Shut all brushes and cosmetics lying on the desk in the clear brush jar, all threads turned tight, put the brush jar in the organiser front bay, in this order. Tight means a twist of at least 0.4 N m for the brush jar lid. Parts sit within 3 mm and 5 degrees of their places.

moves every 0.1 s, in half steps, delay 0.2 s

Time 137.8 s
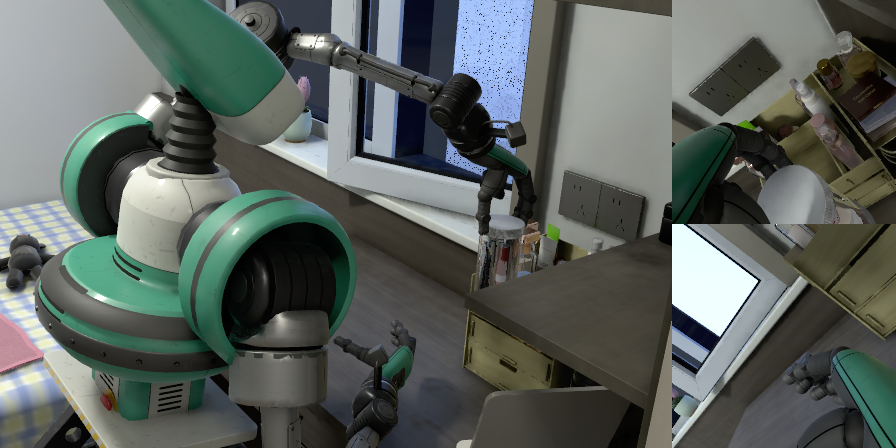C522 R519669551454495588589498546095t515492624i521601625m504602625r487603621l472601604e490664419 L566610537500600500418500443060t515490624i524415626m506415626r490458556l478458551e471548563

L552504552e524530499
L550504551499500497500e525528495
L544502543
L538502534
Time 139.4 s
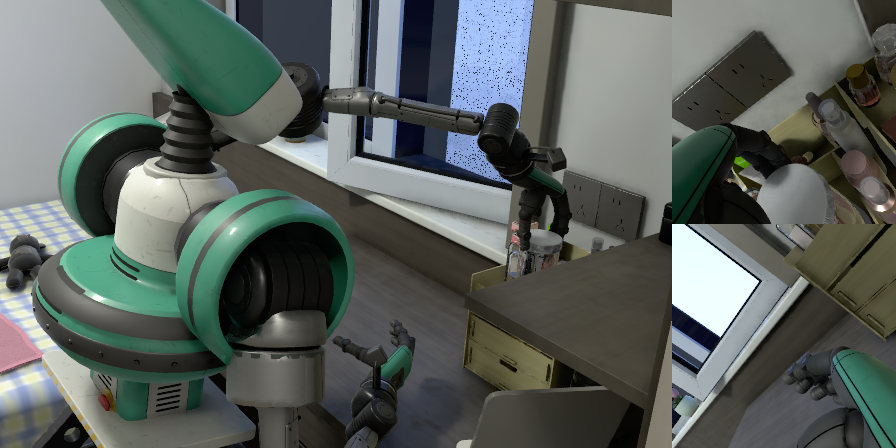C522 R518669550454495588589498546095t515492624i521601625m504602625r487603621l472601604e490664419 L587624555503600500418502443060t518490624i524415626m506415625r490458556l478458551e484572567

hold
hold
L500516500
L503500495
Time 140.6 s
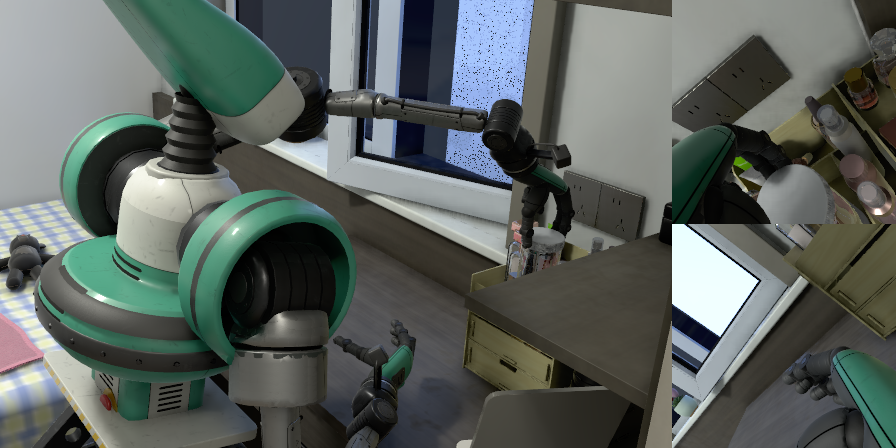C522 R519669551454495588589498546095t515492624i521602625m504602625r487603621l472601604e490664419 L588622555501600500418501442060t517490624i524415626m506415625r490458556l478458551e485573566

L498490499
L498494499497500498500
hold
hold
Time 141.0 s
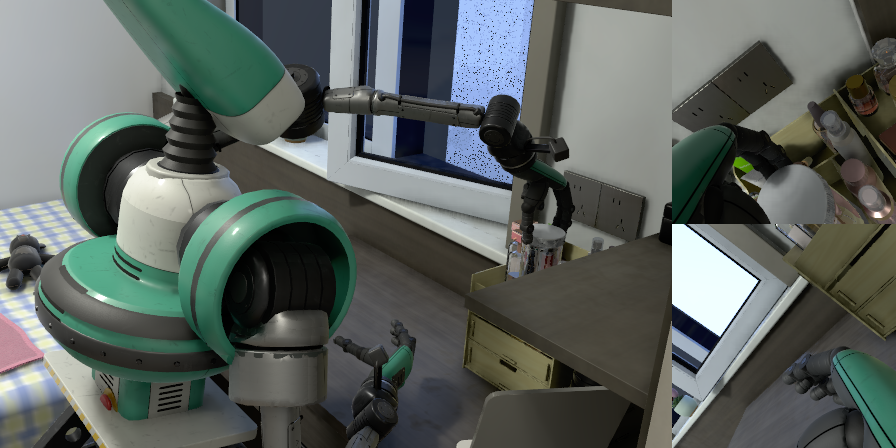C522 R519669551454495588589498546095t515492624i521601625m504602625r487603621l472601604e490664419 L588620554504600498418502442060t517490624i524415626m506415625r490458556l478458551e484572567

Lt503459489i498520498
hold
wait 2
L497500501
hold
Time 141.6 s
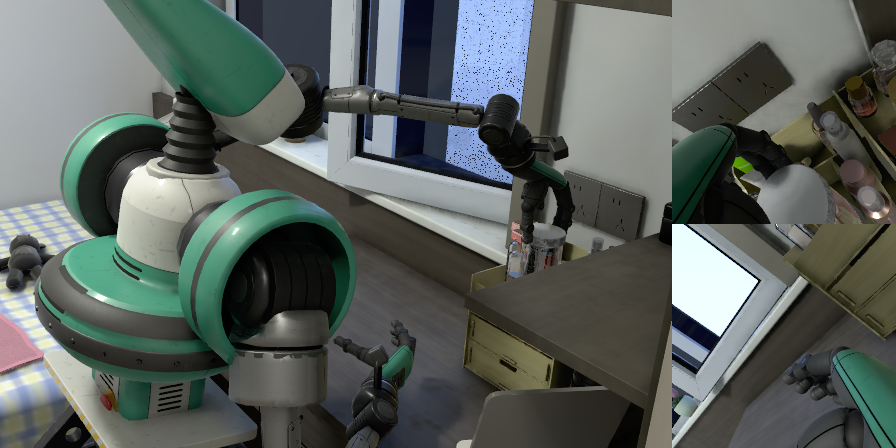C522 R519669551454495588589498546095t515492624i521602625m504602625r487603621l472601604e490664419 L588620554504600497418502442060t517490624i524415626m506415625r490458556l478458551e484572568

hold
hold
L499502502
L501508503
L501516503t504459489m500522495
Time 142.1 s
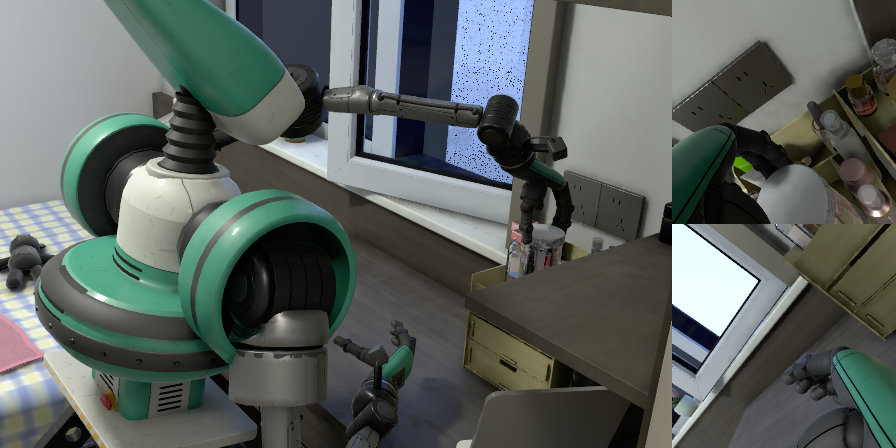C522 R519669551454495588589498546095t515492624i521602625m504602625r487603621l472601604e490664419 L587620554504600497418502442060t517490624i524415626m506415625r490458556l478458551e483572568

L501522503
L499524502
L499520502
L499514502
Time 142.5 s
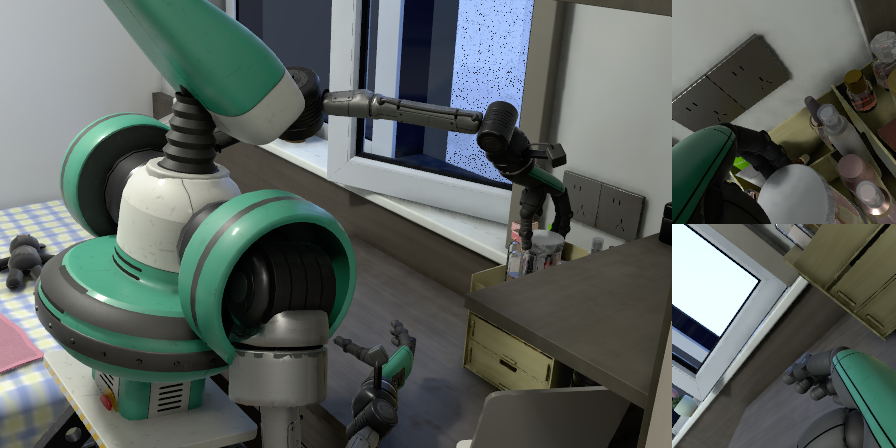C522 R519669551454495588589498546095t515492624i521601625m504602625r487603621l472601604e490664419 L587624555504600497418502442060t518490624i524415626m506415625r490458556l478458551e484573569

L500510500502500501500
L498508499
hold
L499508502500500500500
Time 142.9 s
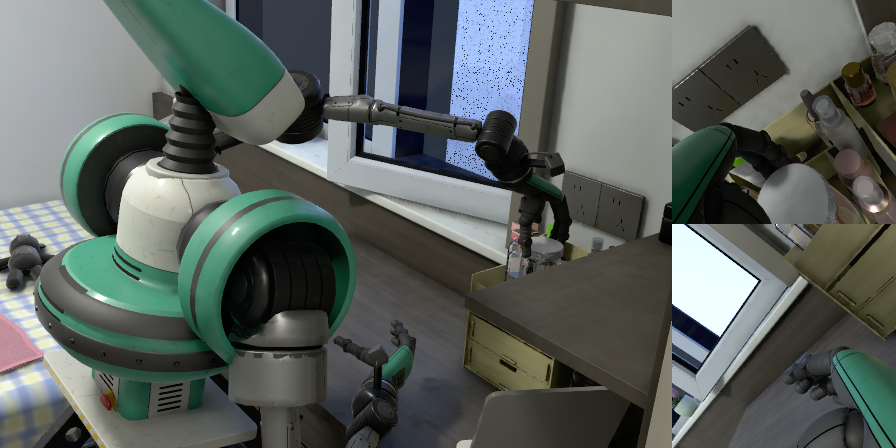C522 R519669551454495588589498546095t515492624i521602625m504602625r487603621l472601604e490664419 L587626555504600498418502442060t519490624i524414626m506415625r490458556l478458551e484575569

hold
L499506502
L499502502
L498498503
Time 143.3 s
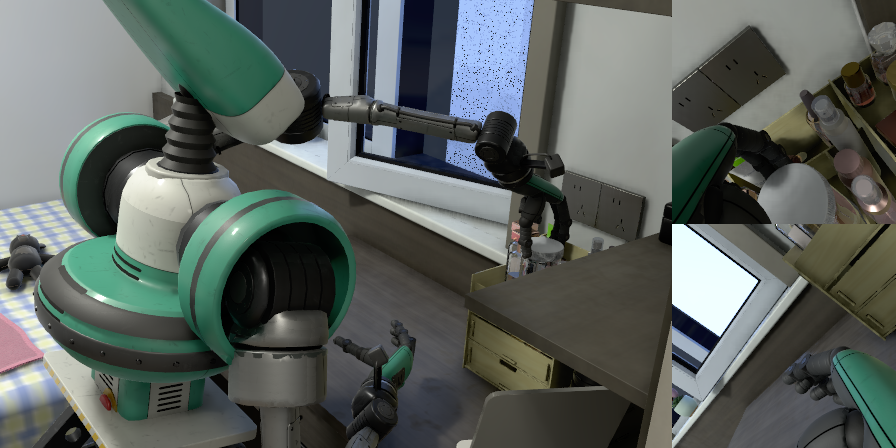C522 R519669551454495588589498546095t515492624i521601625m504602625r487603621l472601604e490664419 L587626555505600498418502443060t519490624i524414626m506415625r490458556l478458551e484575569

L497496505t500459490
hold
L497502501
L498506499
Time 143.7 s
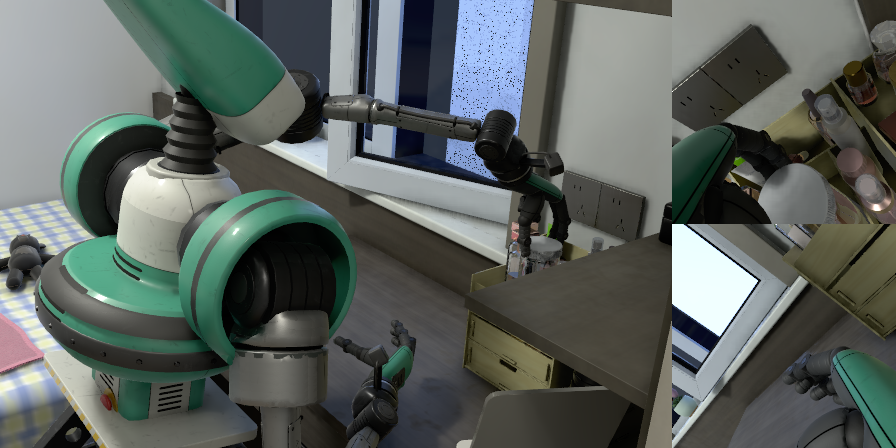C522 R519669551454495588589498546095t515492624i521601625m504602625r487603621l472601604e490664419 L587626555504600498418502442060t519490624i524414626m506415625r490458556l478458551e483575570

hold
hold
L500498500
L501492498
L501492498502500501500
